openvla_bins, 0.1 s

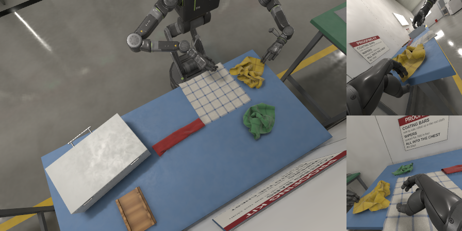R 262 -327 1254, 85 12 51, 21 82 -53, 44, tips 15 17 124, 24 76 125, 6 76 125, -10 40 66, -21 39 59. L 639 -386 1378, -29 69 66, 60 -40 69, 26, tips 15 -28 124, 24 -69 125, 6 -70 125, -10 -40 65, -21 -39 59. Base. Camera 2019, -6 -38 -92

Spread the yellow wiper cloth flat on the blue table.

128 128 128 128 128 128 117 128 128 128 128 128 128 128 128 128 128 128 128 128 128 128 128 127 129 121 122 131 54 128 126 129 128 129 128 128 129 128 128 128 128 128 128 128 128 128 128
